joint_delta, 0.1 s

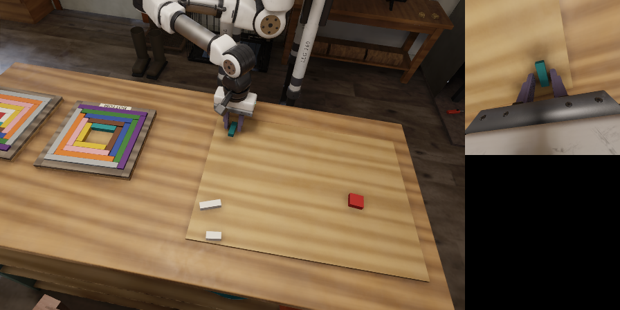R joints 80 99 -88 141 -83 84 64, 542 -50 31, 0 0 -100, -7 -100 0, 31. Torso joints 578. Base. Camera 1125 13 641, -61 -6 -79, -17 98 6

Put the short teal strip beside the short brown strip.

R500500500500500500500478
